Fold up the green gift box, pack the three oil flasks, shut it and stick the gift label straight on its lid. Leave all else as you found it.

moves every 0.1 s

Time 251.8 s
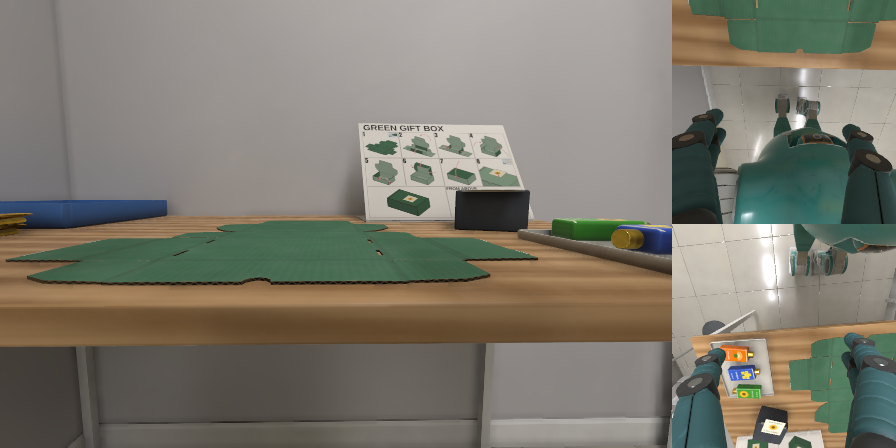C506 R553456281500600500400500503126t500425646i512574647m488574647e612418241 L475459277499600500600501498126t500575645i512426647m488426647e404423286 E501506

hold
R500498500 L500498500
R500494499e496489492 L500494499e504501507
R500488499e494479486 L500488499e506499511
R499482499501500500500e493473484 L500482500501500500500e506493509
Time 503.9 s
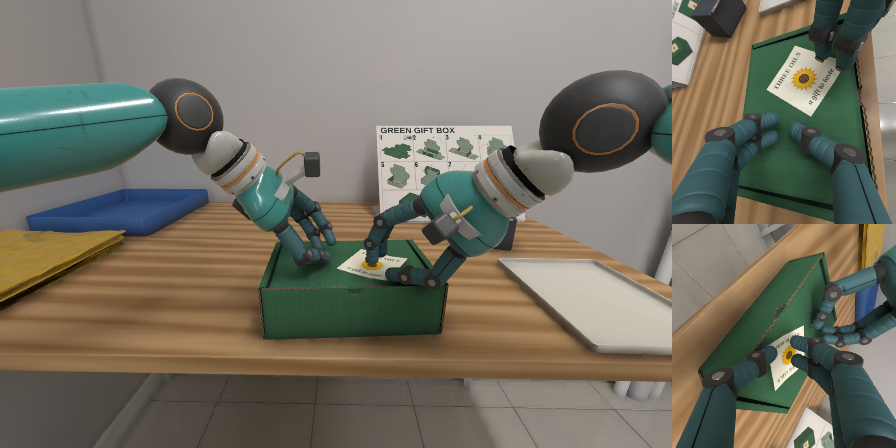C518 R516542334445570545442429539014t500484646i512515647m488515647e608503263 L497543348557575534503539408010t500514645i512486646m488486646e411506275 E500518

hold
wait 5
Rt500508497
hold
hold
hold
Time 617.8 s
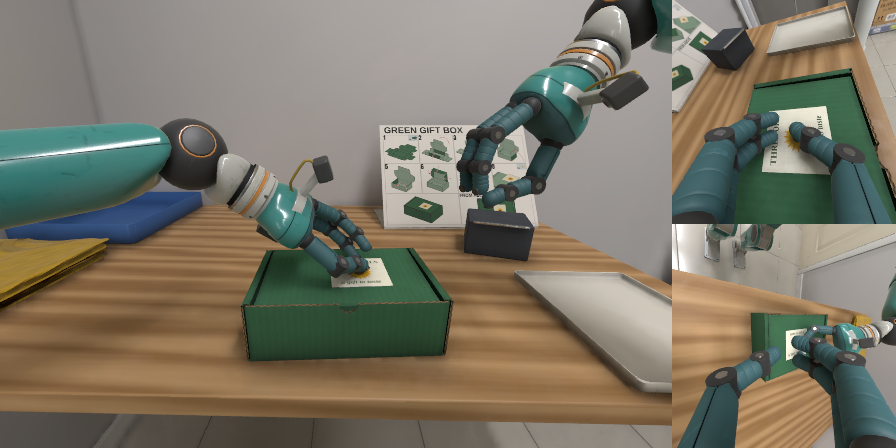C518 R543519332440578482422438490011t500489645i512516647m488517647e602486273 L509543341577560523505530405011t500515645i512486646m488486646e411510273 E500518

L507492500
L512495500t500499500
L514500500
L513502501
L508504501
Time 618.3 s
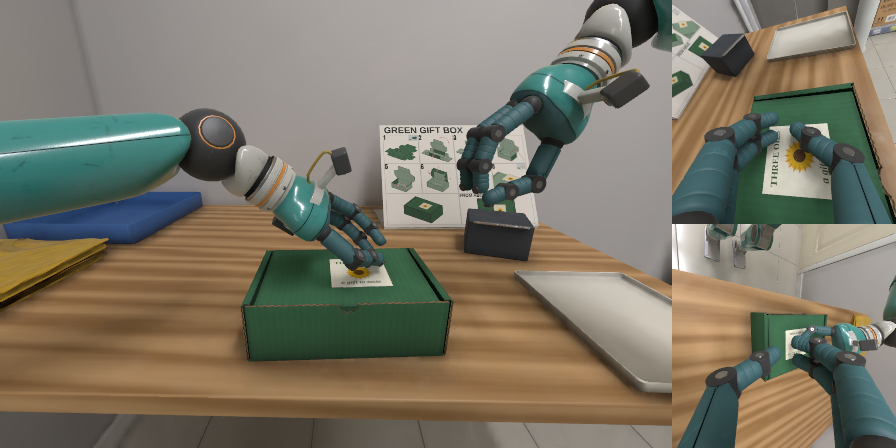C518 R543519332440578482422438490011t500489645i512516647m488517647e602486273 L515541341577560523505530405011t500515646i512486646m488486647e415509275 E500518

L502507500
L500509499
L500509500
L500507500t500501500
L499508500
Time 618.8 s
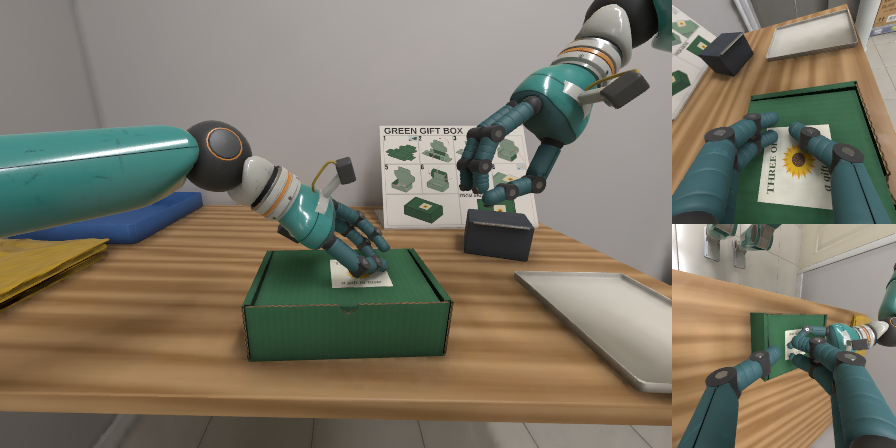C518 R543519332440578482422438490011t500489645i512516647m488517647e602486273 L516543341577559523505531405010t500514645i512486646m488486646e416510275 E500518

hold
L499507500t500502500
L499504500
L499501500t500503501
L499497500
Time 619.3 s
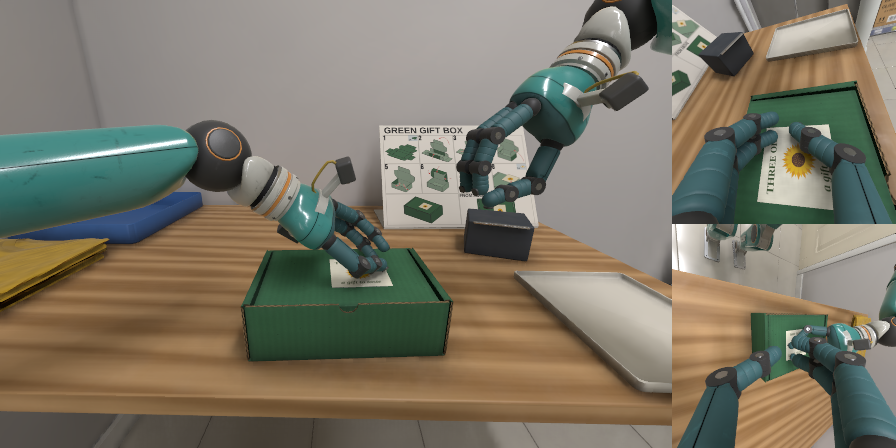C518 R543519332440578482422438490011t500489645i512516647m488517647e602486273 L515543341577559523505531405011t500514645i512486646m488486646e416510275 E500518

L499493499e497493502
L500492494e494493501
L501495488t500499500
L501500486
L500502488
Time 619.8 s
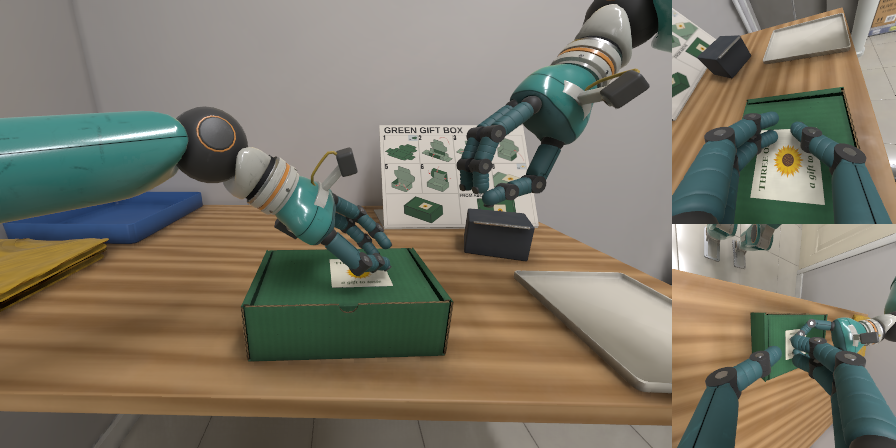C518 R543519332440578482422438490011t500489645i512516647m488517647e602486273 L515541337577560523505530405012t500516646i512486646m488486647e413509274 E500518

L500505493
L500508498
L500509499
L500508500
R500500500 L500507500
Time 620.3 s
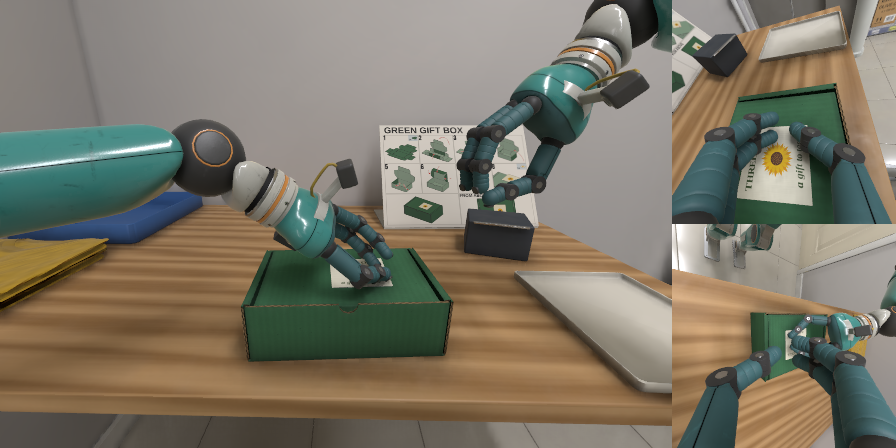C518 R543519332440578482422438490011t500489645i512516647m488517647e602486273 L516543335577559523505530405011t500514645i512486646m488486647e412510273 E500518

hold
L500507501
hold
Lt500502500
hold
Lt500502501
hold
Lt500501501
L499504501t500497499i500503499m500503499
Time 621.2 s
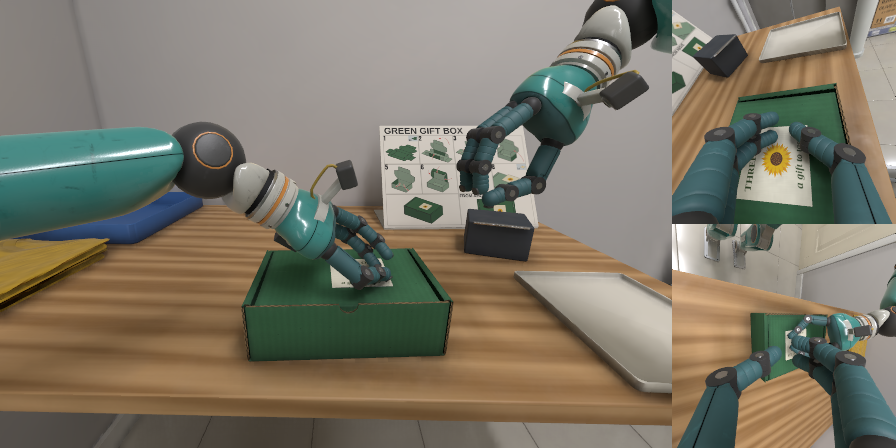C518 R543519332440578482422438490011t500489645i512516647m488517647e602486273 L516543335578559523505531405011t500514645i512486646m488486646e412511273 E500518

L500501501t500495498i500505498m500505498
L500497501
L498490499t500503501i500498501m500499501
L493474498t500505502i500496502
L486462496499501500500
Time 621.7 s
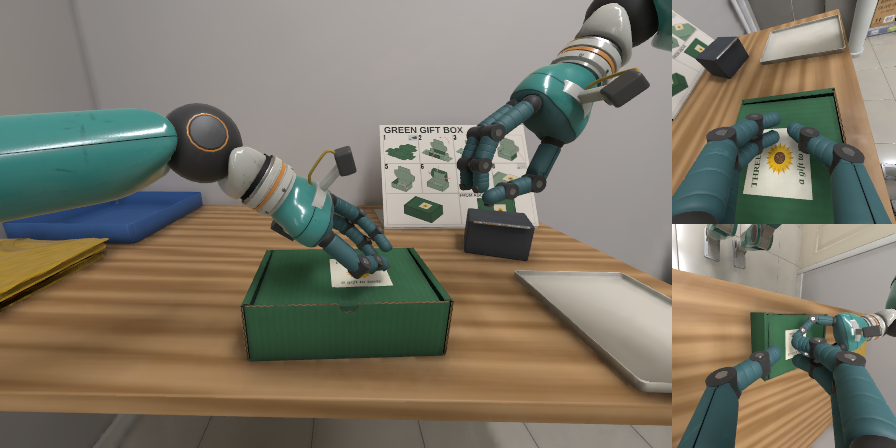C518 R543519332440578482422438490011t500489645i512516647m488517647e602486273 L514538334577560523505530405009t500513645i512488646m488487646e410508274 E500518

L474461493498502500500
L463467491498503501500
L457473489497504501500
L456477488497504501500e469484486
L458483489497503500500e471486484
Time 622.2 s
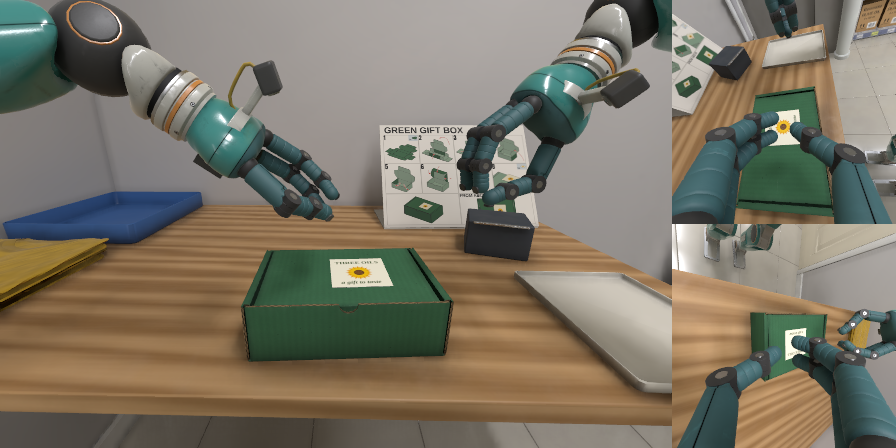C518 R543519332440578482422438490011t500489645i512516647m488517647e602486273 L495521330577562517500527404012t500515645i512486647m488486647e395499269 E500518

L460488490497503500500
L466494491498503501500
L473496494498502501500
L483497497
L492499498499501500500
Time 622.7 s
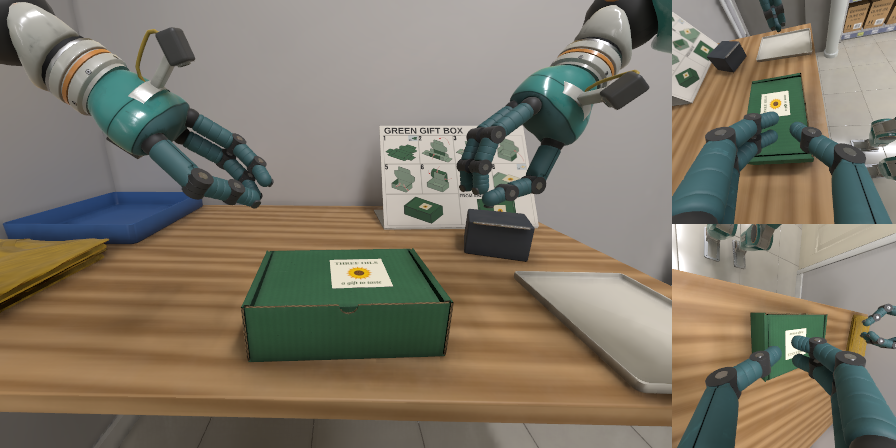C518 R543519332440578482422438490011t500489645i512516647m488517647e602486273 L478517326577563512496523403012t500515645i512486647m488486647e385495262 E500518

hold
hold
hold
R501499496t500487501i500507500m500506500 L498498496t500508500i500491500m500492500
R503497491t500479501i500515500m500515500 L495497492t500517500i500483500m500483500
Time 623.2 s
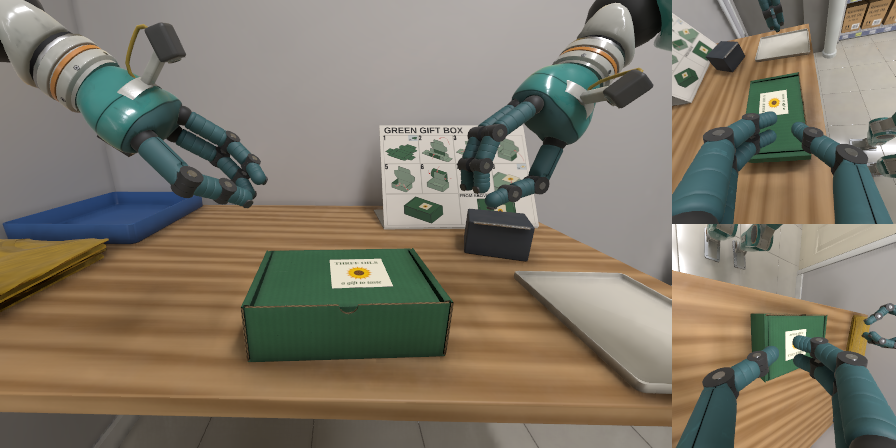C518 R543519331440578482422438490021t500482645i512520647m488520647e603486272 L477516324577563511496523403020t500519645i512482647m488482647e384495262 E500518

R505495488t500480501i500515500m500515500 L493496489t500517500i500483500m500483500
R505495488t500488500 L492495487i500488500
R505496487i500505500e513497492 L492494486
R504495487 L492495486
R505495487 L492495486
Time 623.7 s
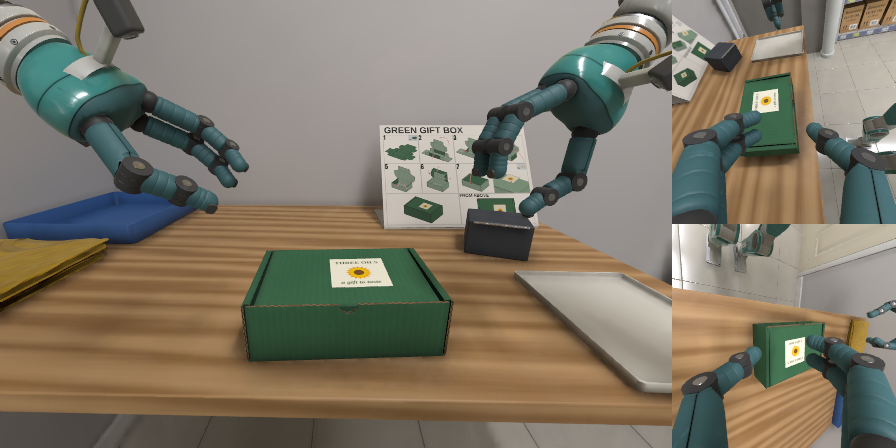C518 R546516324440578482422438490049t500466646i512532647m488532647e609485268 L472513317577563512496523403049t500534645i512467647m488467647e379493256 E500518

R505494487 L492494487
R504495487 L492495488
R504495489 L493496488
R504497491 L494496490
R503498493 L496497493
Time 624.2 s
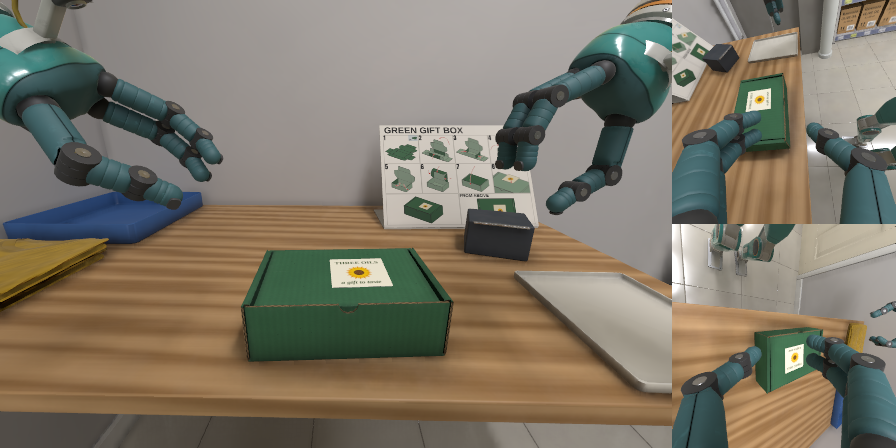C518 R548513318440578482422438490050t500466646i512533647m488533647e615484263 L468511311577563512496523403049t500534645i512467647m488467647e374491251 E500518

R501498496 L497498496
R501499498
hold
R500500500
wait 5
R500500499 L500499499
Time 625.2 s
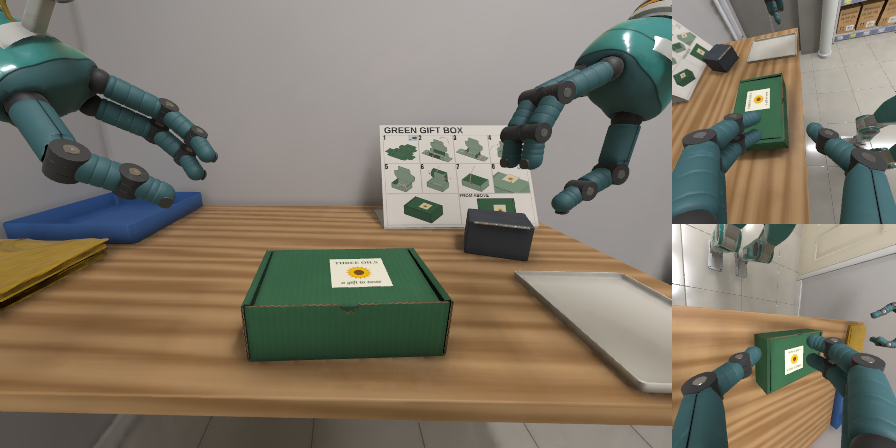C518 R548513317440578482422438490050t500466646i512533647m488533647e615484262 L468510310577563511496523403049t500534645i512467647m488467647e373490250 E500518

hold
L500500500
hold
hold
hold
